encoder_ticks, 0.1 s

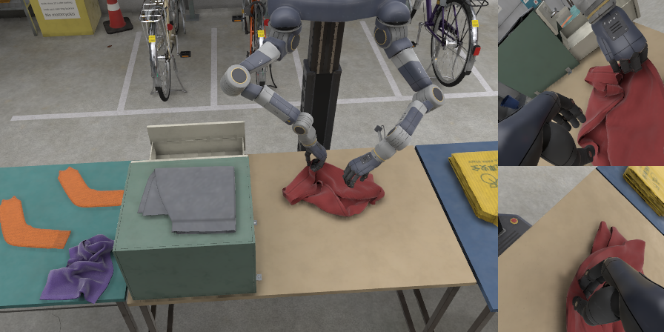R joints 39 81 -126 100 83 -39 -28, 364 -119 875, 0 -30 -95, 1 95 -30, 0, tips 17 44 122, 22 59 125, 5 57 124, -13 53 122, -27 55 109. L joints 26 55 -73 69 82 -66 -55, 522 26 938, 0 -3 -100, -10 99 -3, 36, tips 15 -21 124, 21 -73 125, 4 -72 125, -12 -73 122, -27 -75 110. Torso joints 680. Base. Camera 1654 -415 2181, -70 2 -71, 5 100 -2
2497,2966,619,3184,2991,1600,1727,0,17,44,122,22,59,125,5,57,124,-13,53,122,-27,55,109,2349,2678,1221,2828,2985,1293,1428,36,15,-21,124,21,-73,125,4,-72,125,-12,-73,122,-27,-75,110,680,0,0,2048

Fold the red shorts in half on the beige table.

2551,2964,621,3198,3036,1619,1657,0,17,58,116,21,47,121,4,53,123,-13,53,122,-27,55,109,2331,2667,1219,2836,2974,1308,1438,37,15,-21,124,21,-72,125,4,-73,125,-12,-74,122,-27,-75,110,679,0,0,2048
